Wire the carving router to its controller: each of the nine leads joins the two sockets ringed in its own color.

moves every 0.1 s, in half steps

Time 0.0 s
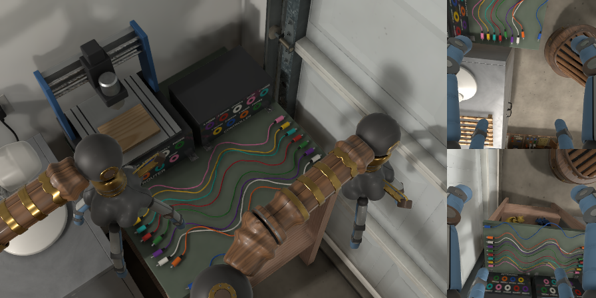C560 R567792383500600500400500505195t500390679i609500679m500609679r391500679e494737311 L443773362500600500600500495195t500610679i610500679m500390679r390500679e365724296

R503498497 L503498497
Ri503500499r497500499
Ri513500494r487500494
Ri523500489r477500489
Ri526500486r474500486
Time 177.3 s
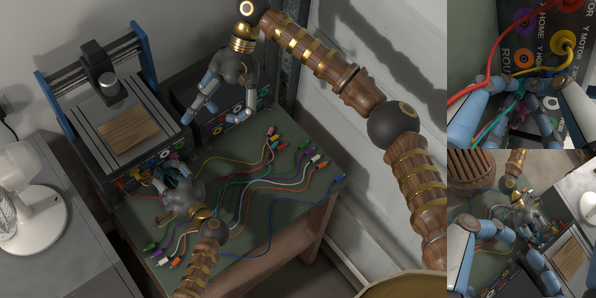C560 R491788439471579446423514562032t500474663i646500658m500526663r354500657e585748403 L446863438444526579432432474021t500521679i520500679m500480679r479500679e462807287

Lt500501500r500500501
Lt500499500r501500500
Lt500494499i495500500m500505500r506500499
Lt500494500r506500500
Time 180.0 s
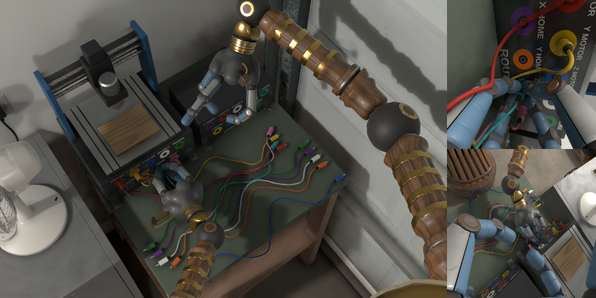C560 R491788438471579446423514562032t500474663i646500658m500526663r354500657e584748403 L445863439448524582431432476008t500513678i514500678m501486678r487500679e461807287

L486500522497490499500
hold
hold
hold
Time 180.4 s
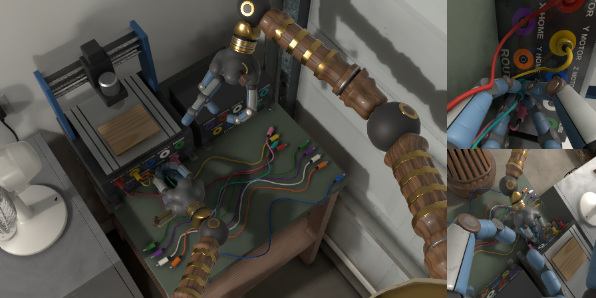C560 R492788438471579446423514562032t500474663i646500658m500526663r354500657e584748403 L445863439444525579432432474007t500513678i515500678m501486678r488500679e463806289

L492500506
L500498496
L502496495
hold
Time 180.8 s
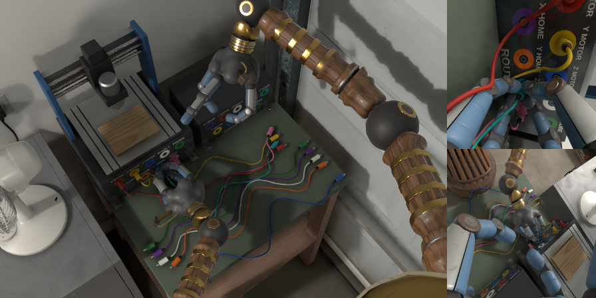C560 R491789439471579446423514562032t500474663i646500658m500526663r354500657e584748403 L446863439444526579432432474008t500513678i515500679m501486678r487500679e462807287

hold
L495498504
L491500510t500478486i468500478m499532478r532500477
Lt500484490i476500484m499523485r523500484
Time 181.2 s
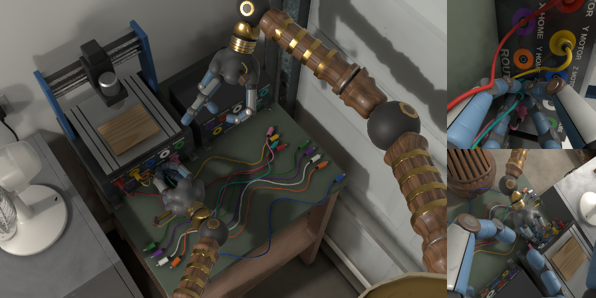C560 R491788438471579446423514562032t500474663i646500658m500526663r354500657e585748403 L445863439444525579432432474008t500513678i515500679m501486678r487500679e462807288

Lt500497497i492500495m499507495r506500495
L496498502t500506500i504500500m499495500r494500500
L500498496t500507500i506500500m499493500r492500500
Lt500507501i506499501m499493501r492500501
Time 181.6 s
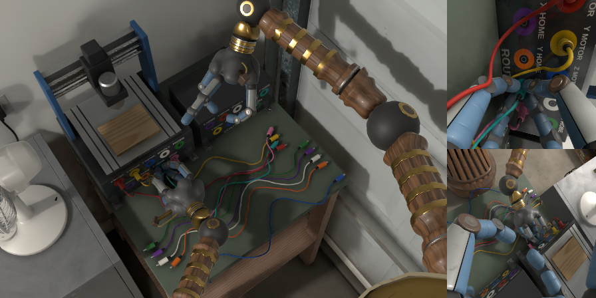C560 R491789439471579446423514562032t500474663i646500658m500526663r354500657e585748403 L445863439444526579432432474016t500518678i518500678m500483678r483500678e462807288

L503494492t500503501i505499501m500494502r495500501
L515484474500498500500t500502501r499500500
L528476455501496497500i502500500
L533466446500494496500t500499500i500501500r501500500
